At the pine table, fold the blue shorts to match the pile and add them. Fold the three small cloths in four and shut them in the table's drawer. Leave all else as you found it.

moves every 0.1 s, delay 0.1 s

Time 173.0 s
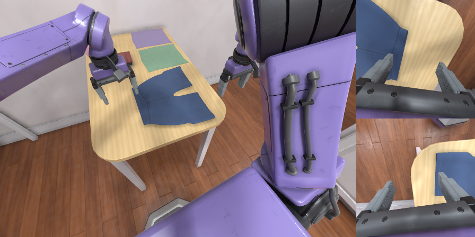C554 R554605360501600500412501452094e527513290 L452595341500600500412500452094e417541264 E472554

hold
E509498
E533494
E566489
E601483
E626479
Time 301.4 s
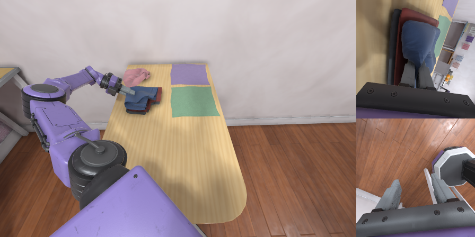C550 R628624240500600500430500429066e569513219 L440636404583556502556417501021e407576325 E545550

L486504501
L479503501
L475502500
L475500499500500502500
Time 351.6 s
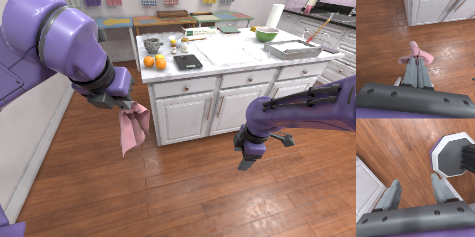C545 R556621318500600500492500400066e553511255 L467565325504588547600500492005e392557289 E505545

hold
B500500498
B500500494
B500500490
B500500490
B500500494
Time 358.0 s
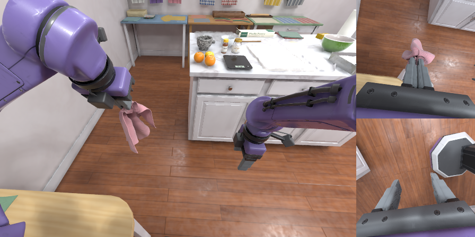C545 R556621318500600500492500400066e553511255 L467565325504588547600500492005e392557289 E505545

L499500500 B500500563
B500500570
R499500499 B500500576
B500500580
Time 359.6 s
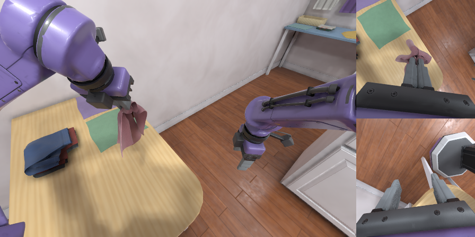C545 R556621318500600500492500400066e553511255 L467565325504588547600500492005e392557289 E505545

B500500539
R501500499 B500500530
B500500520
L501500500 B500500510
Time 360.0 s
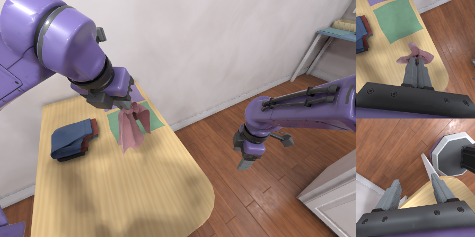C545 R556621318500600500492500400066e553511255 L467565325504588547600500492005e392557289 E505545

R502500500 L502500500 B496500498
B486500482
B473501464
R502498496 L502498496 B461502448
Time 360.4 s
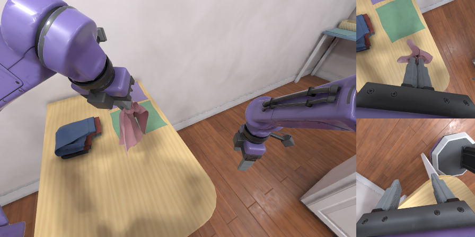C545 R556621317500600500492500400066e554511253 L467566325504588547600500492005e392557288 E505545

B452503436
L502498497 B446504429
R500500498 B444504426
B444504428
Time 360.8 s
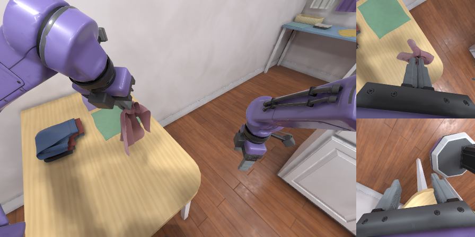C545 R557621318500600500492500400066e553511255 L467565325504588547600500492005e392557290 E505545

B448503433
B454503441
B464502453
L499501502 B476501469
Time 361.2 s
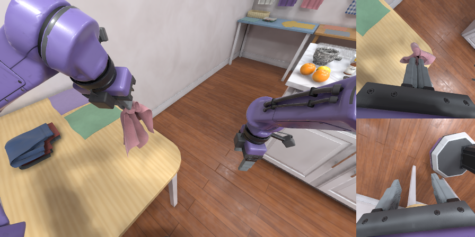C545 R557621318500600500492500400066e553511255 L467565326504588547600500492005e392557290 E505545

R499501503 L498501503 B489501487
R498501504
R498501504
L499501501
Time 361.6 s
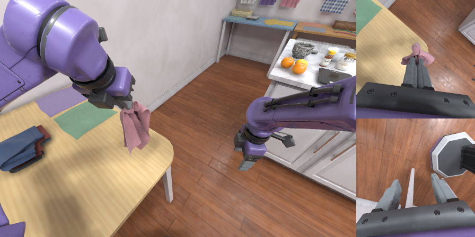C545 R557621318500600500492500400066e554511255 L467565326504588547600500492005e392557290 E505545

hold
hold
hold
hold
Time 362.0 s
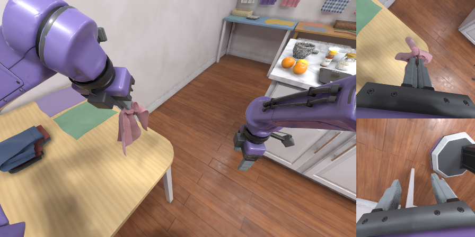C545 R556621318500600500492500400066e553511255 L467565325504588547600500492005e392557290 E505545

B500500500
hold
hold
hold
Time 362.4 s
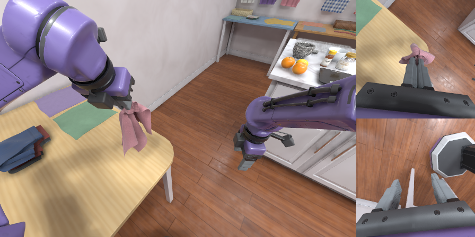C545 R556621318500600500492500400066e553511254 L467565325504588547600500492005e392557289 E505545

hold
hold
hold
hold
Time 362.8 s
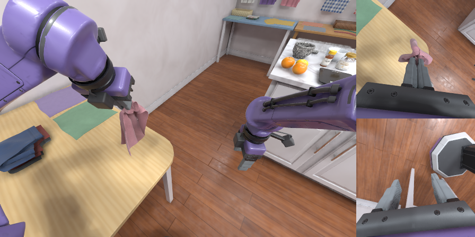C545 R556621318500600500492500400066e553511254 L467565325504588547600500492005e392557289 E505545

hold
hold
hold
hold
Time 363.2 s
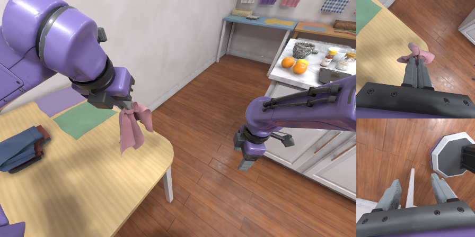C545 R556621318500600500492500400066e553511255 L467565325504588547600500492005e392557289 E505545

hold
hold
hold
hold
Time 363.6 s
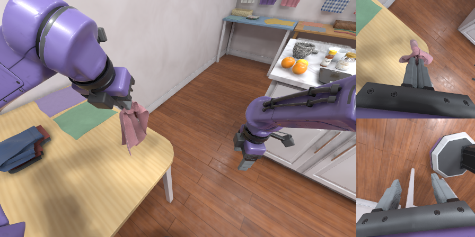C545 R556621318500600500492500400066e553511255 L467565325504588547600500492005e392557289 E505545

hold
hold
hold
hold
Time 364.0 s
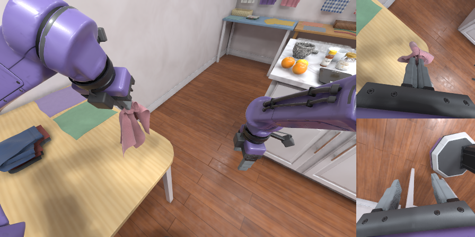C545 R556621318500600500492500400066e553511255 L467565325504588547600500492005e392557289 E505545

hold
hold
hold
hold
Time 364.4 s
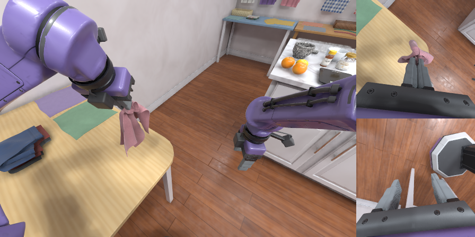C545 R556621318500600500492500400066e553511255 L467565325504588547600500492005e392557289 E505545

hold
hold
hold
hold
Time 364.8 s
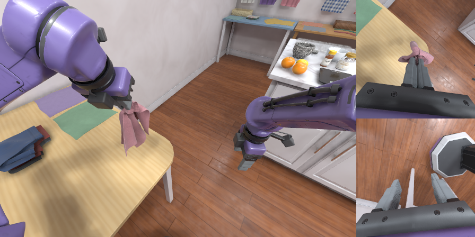C545 R556621318500600500492500400066e553511255 L467565325504588547600500492005e392557289 E505545

hold
hold
hold
hold
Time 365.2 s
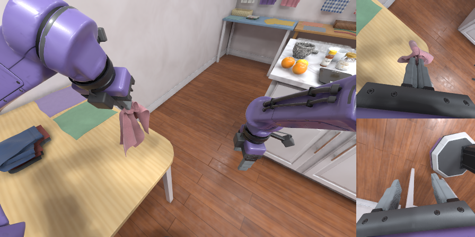C545 R556621318500600500492500400066e553511255 L467565325504588547600500492005e392557289 E505545

hold
hold
hold
hold
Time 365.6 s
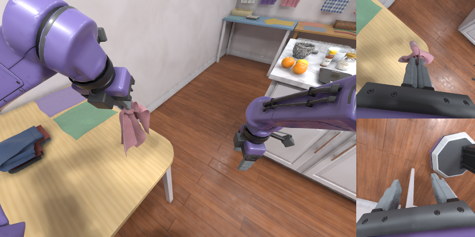C545 R556621318500600500492500400066e553511255 L467565325504588547600500492005e392557289 E505545

hold
hold
hold
hold
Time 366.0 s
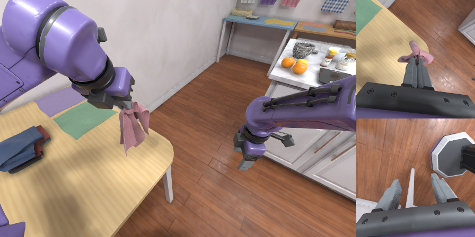C545 R556621318500600500492500400066e553511255 L467565325504588547600500492005e392557289 E505545

hold
hold
hold
hold
hold
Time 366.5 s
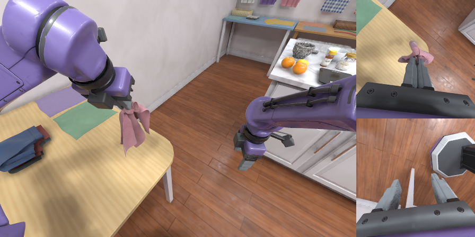C545 R556621318500600500492500400066e553511255 L467565325504588547600500492005e392557289 E505545

hold
hold
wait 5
B500500499
B502500492
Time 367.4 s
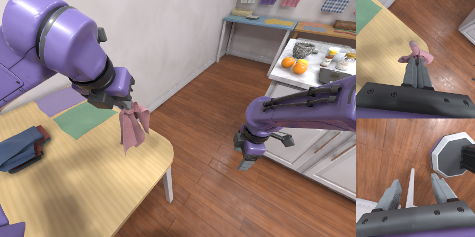C545 R556621318500600500492500400066e553511255 L467565325504588547600500492005e392557289 E505545

B506500481
B511500467
R502501501 L502500502 B514499454
B517499443
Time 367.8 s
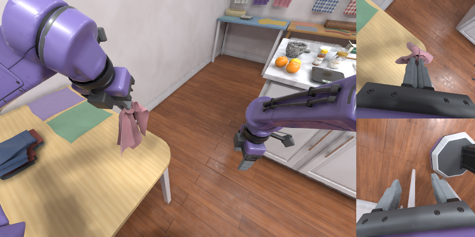C545 R557621318500600500492500400066e554511255 L467565326504588547600500492005e393557290 E505545

L503500501 B520499434
B523499428
R501500500 B524498421
B525498417
